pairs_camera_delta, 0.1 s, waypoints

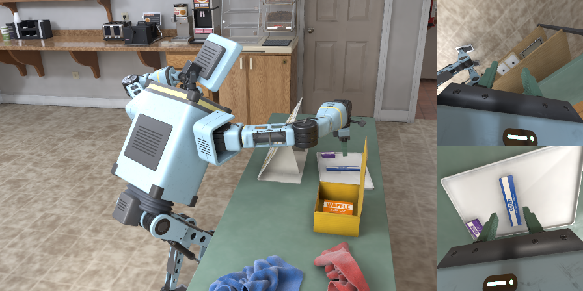R 569 23 2002, 16 91 39, -15 41 -90, 52. L -117 -192 2426, 26 86 44, 89 -39 24, 50. Base. Camera 952, -5 -91 -40

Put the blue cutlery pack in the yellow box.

R: position x=+3 y=+58 z=+24 rotation rx=+0.2 ry=+0.1 rz=-0.4 | L: position x=+0 y=+0 z=+0 rotation rx=+0.2 ry=+0.3 rz=+0.2 | base forward=+0 left=+0 turn_left=+0.0
